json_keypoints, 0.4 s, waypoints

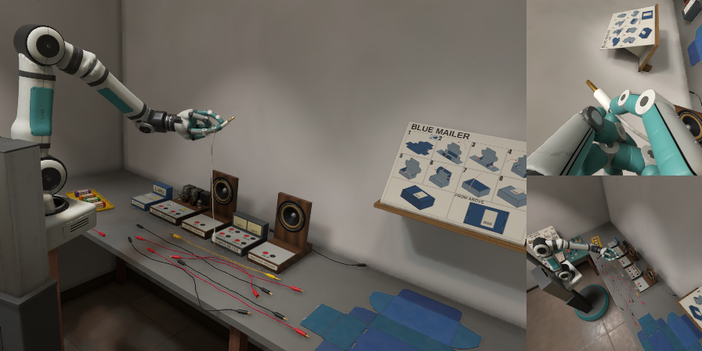R 454 -375 523, 21 -98 3, 58 10 -81, 18, tips 0 21 113, 8 -5 143, -15 -16 86, -6 5 142, -16 -5 147. Base. Camera -771 -934 787, 91 29 -30, 33 -94 9
{"arm": {"points": [428.3, -257.5, 519.5, 443.0, -376.6, 538.0, 464.9, -372.7, 507.3], "thumb": [0.0, 21.2, 113.3], "index": [7.7, -4.5, 143.1], "middle": [-15.3, -15.7, 85.9], "ring": [-6.0, 5.0, 142.1], "little": [-16.1, -5.2, 147.0]}, "base": [0.0, 0.0, 0.000]}

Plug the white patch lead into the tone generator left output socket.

{"arm": {"points": [440.0, -183.0, 515.7, 474.6, -298.4, 532.5, 496.4, -289.7, 500.7], "thumb": [0.0, 28.3, 99.9], "index": [-3.1, 1.9, 135.5], "middle": [-12.2, -16.5, 92.8], "ring": [3.0, -3.3, 133.8], "little": [-15.8, -5.0, 146.8]}}
